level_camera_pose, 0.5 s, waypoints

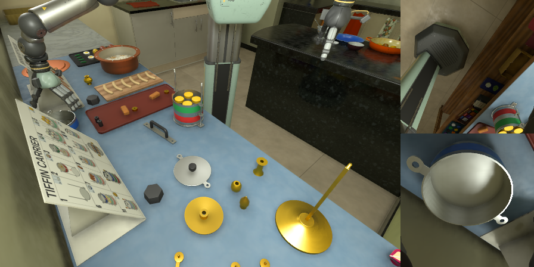R -587 491 702, -1 99 -17, 100 1 2, 126, tips 0 -86 139, 23 84 141, 0 84 141, -23 84 141. L 480 274 800, 0 100 0, -43 0 -90, 126, tips 0 86 139, 23 -84 140, 0 -84 140, -23 -84 140. Base. Camera 1456, 1 67 75, 100 -2 0
R353623426499599483600501502126t500500500i500500500m500500500r500500500 L620569450500600500457500410126t500500500i500500500m500500500r500500500 B500500500

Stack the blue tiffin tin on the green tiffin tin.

R353633420499599483600501502126 Lt500500499i500499500
